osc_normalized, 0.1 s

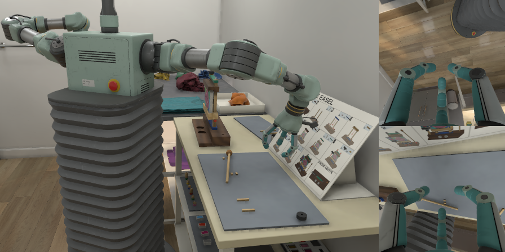R 66 -624 129, 17 26 -95, -98 17 -13, 58, tips 0 -37 147, 32 18 147, -32 18 147. L 318 349 282, 0 0 -100, -71 -71 0, 29, tips 0 22 147, 19 -11 147, -20 -11 147. Base. Camera -1034 -665 571, 89 30 -33, 32 -95 2

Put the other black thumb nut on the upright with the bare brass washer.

[-0.148, -0.079, -0.056, -0.058, -0.009, 0.152, 0.18, 0.000, 0.000, 0.000, 0.000, 0.000, 0.000, 0.000, 0.000, 0.000, 0.000, 0.000, 0.000, 0.000, 0.000, 0.000, 0.59, 0.000, 0.000, 0.000, 0.000, 0.000, 0.000, 0.000, 0.000, 0.000, 0.000, 0.000, 0.000]
